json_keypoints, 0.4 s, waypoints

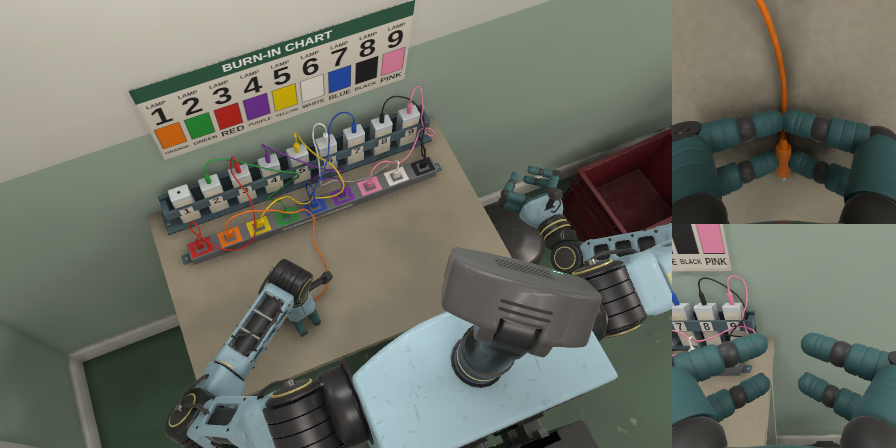R 418 -363 977, 100 0 -9, 0 -100 0, 22, tips 19 -19 109, 19 20 109, -19 19 109, -19 -19 109. L 357 172 791, 0 0 -100, -98 -20 0, 0, tips 19 6 108, 19 -7 108, -19 -11 107, -19 11 107. Base. Camera -37 220 2125, 39 -14 -91, -37 -93 -1
{"right": {"points": [298.8, -362.8, 987.4, 418.4, -341.9, 977.1, 418.3, -384.1, 977.2], "thumb": [18.6, -18.8, 109.1], "index": [18.6, 19.5, 109.0], "middle": [-18.6, 19.0, 109.0], "ring": [-18.6, -19.1, 108.9]}, "left": {"points": [357.0, 172.2, 910.8, 347.6, 169.7, 790.8, 367.2, 173.6, 790.8], "thumb": [18.6, 5.6, 107.7], "index": [18.6, -7.3, 107.7], "middle": [-18.6, -11.3, 107.3], "ring": [-18.6, 11.0, 107.2]}, "base": [0.0, 0.0, 0.000]}

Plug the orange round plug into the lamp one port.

{"right": {"points": [299.2, -362.2, 987.6, 418.8, -341.2, 977.2, 418.8, -383.6, 977.4], "thumb": [18.6, -19.5, 108.8], "index": [18.6, 20.4, 109.2], "middle": [-18.6, 19.4, 108.8], "ring": [-18.6, -19.0, 108.8]}, "left": {"points": [356.4, 172.9, 930.0, 346.8, 170.5, 810.0, 366.4, 174.5, 810.0], "thumb": [18.6, 1.6, 105.5], "index": [18.6, -0.5, 103.9], "middle": [-18.6, -4.3, 103.6], "ring": [-18.6, 5.5, 104.3]}}
